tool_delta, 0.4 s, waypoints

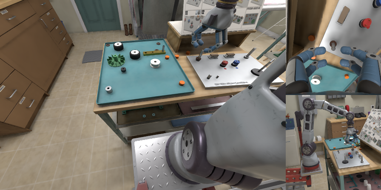R 282 240 438, 0 100 0, 55 0 -83, 33, tips 19 -24 131, 18 25 131, -18 24 131, -18 -25 131. Base. Camera 317, 0 81 58, 100 0 0

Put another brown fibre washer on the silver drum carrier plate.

R381412504500499482499t500500500i500499500m500500500r500501500 B500500500
